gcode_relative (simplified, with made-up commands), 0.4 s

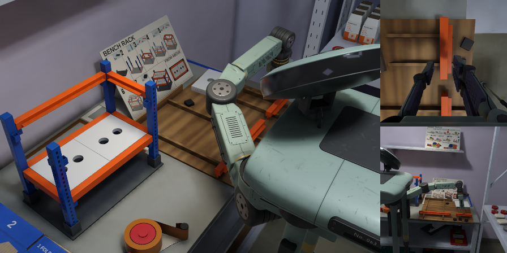R 462 -640 133, 0 -21 -98, -100 1 -1, 37. Base. Camera -3 693 1043, 42 -65 -63, -83 -56 2

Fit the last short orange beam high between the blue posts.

G91 G1 X-0.4 Y-1.5 Z-37.5
